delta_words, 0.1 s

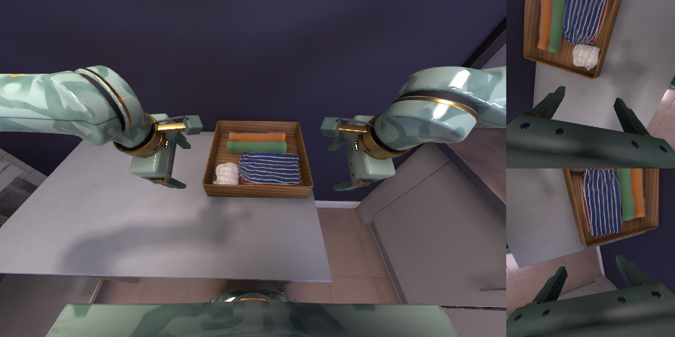R 197 309 248, -7 94 33, 0 -33 94, 90. L -167 308 252, 8 94 34, 0 34 -94, 90. Base. Head 0 52. Camera 1338, 0 79 62, 100 0 0

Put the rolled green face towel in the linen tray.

done
